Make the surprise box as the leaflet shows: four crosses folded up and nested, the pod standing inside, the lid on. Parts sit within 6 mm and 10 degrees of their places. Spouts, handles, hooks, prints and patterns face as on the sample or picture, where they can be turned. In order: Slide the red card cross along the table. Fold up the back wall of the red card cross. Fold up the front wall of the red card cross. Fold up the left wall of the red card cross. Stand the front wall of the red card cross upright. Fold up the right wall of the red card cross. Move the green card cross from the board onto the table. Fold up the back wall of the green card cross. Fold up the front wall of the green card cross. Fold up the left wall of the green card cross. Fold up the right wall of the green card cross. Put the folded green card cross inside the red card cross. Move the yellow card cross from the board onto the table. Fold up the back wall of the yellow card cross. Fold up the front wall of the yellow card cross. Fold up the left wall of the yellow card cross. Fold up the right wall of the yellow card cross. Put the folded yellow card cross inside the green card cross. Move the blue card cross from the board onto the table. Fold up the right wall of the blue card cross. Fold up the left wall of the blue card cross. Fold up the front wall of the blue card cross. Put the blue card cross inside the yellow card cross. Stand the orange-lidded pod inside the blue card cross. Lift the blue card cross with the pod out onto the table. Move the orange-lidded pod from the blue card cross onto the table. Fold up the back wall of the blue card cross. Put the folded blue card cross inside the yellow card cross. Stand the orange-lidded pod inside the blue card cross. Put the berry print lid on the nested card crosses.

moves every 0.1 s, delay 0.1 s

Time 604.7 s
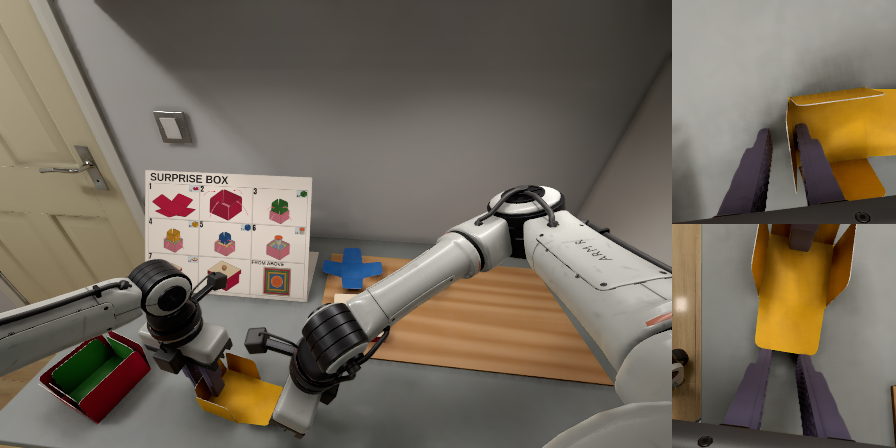C534 R477633305463592511528500596026e568552328 L442637315500600500596500472025e403549254

R475487507504500514500
R474490507504499513500
R475493507503499511500
R475497507
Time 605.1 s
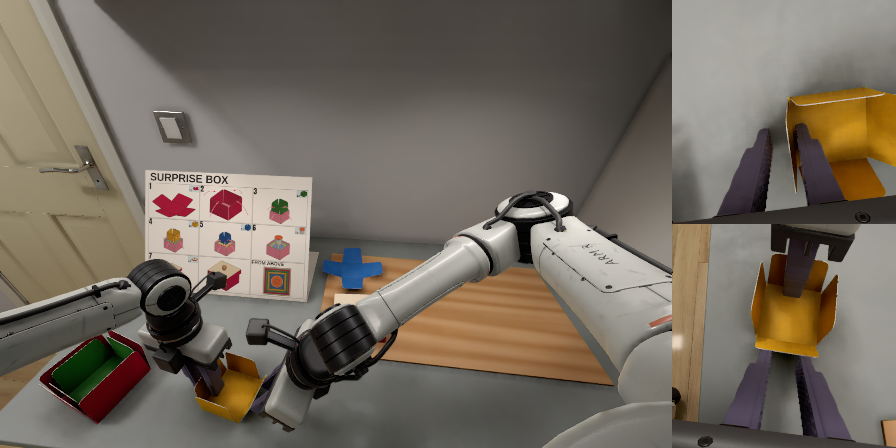C534 R467628308446583515527500596026e569555328 L442637315500600500596500472025e403549254

R476503507500501502500
R477509507
R482513506
R489514503
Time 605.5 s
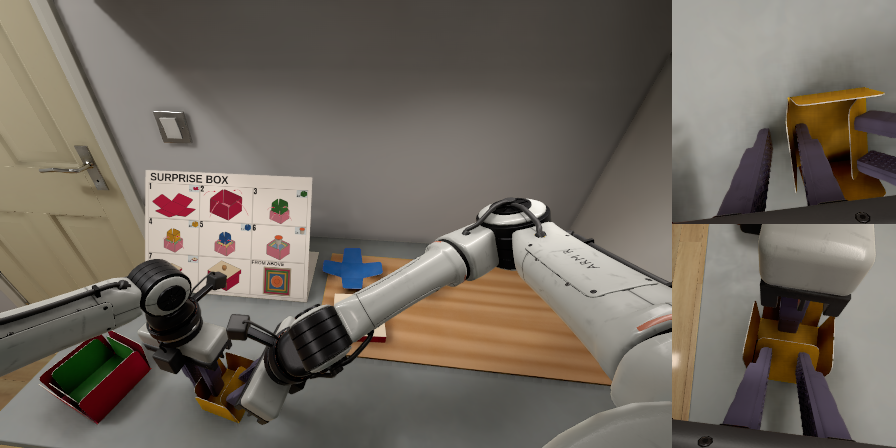C534 R456630311444581516528500596026e561558328 L442637315500600500596500472026e403549254

R495513501
R498508501
hold
hold
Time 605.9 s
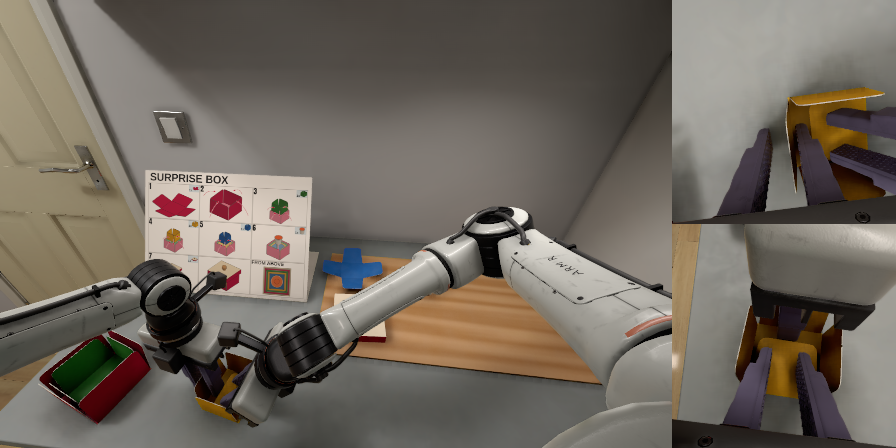C534 R454634311443581516528500596026e559560328 L442637316500600500596500472025e403549254

R501498501501500504500 L501494499
R501494500502500507500 L501482499e499487501
R501494499 L500466501e496478498
R501497500501500502500 L501459500500497499540e495478498
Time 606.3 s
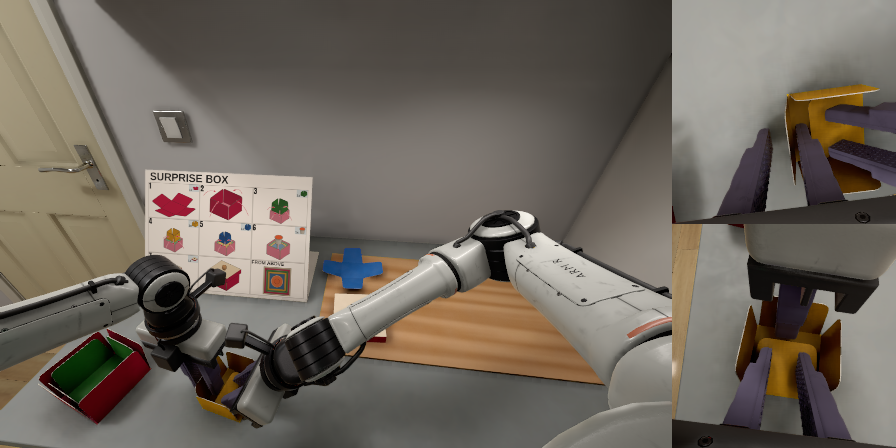C534 R454633311439577517528500596026e563562327 L442631315500600500596500472026e402544254

R500500501 L505467499499483497540e497486498
L510481497497468496540e500493500
L513490496496460495540e500497500
L514496496495458494540e499501499
